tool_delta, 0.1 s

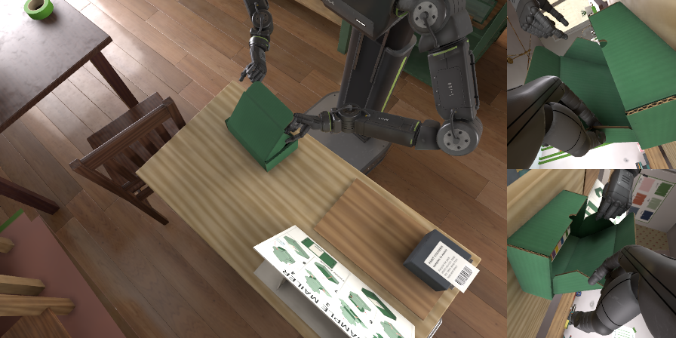R -128 944 703, -70 45 -55, 56 -13 -82, 24, tips 12 14 104, 13 65 105, 6 36 60, -9 35 53, -18 33 48. L -6 966 504, -74 26 -62, 67 22 -71, 0, tips 12 -28 104, 15 -38 104, 5 -38 52, -9 -36 47, -18 -35 43. Base. Camera 1071, -10 92 38, 99 11 0

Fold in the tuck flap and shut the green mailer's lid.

R476467494511535497501t500500500i500500500m500500502r500500501l500500501 L500500500t502487495i502513493m500500500r500500500l500500500 B500500500
